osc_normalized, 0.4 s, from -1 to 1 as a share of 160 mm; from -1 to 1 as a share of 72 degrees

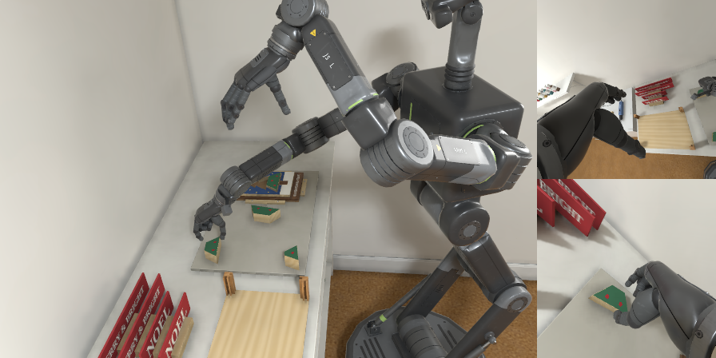R 655 -181 83, -1 0 -100, 97 -24 -1, 33, tips 15 13 124, 15 80 126, 6 43 74, -10 40 66, -22 39 60. L 503 111 620, 0 0 -100, -100 0 0, 96, tips 15 12 123, 21 -106 124, 4 -106 125, -13 -107 122, -28 -104 102. Base. Camera 616 958 1040, -12 -82 -56, -98 20 -9

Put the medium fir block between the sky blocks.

[0.022, 0.021, 0.001, 0.002, -0.003, 0.001, 0.31, 0.000, 0.000, 0.000, 0.000, 0.000, 0.000, 0.000, 0.000, 0.000, 0.000, 0.000, 0.000, 0.000, 0.000, 0.000, -0.004, -0.005, 0.002, 0.000, 0.000, 0.000, -1.00, 0.000, 0.000, 0.000, 0.000, 0.000, 0.000, 0.000, 0.000, 0.000, 0.000, 0.000, 0.000, 0.000, 0.000, 0.000, 0.000, 0.000, 0.000]
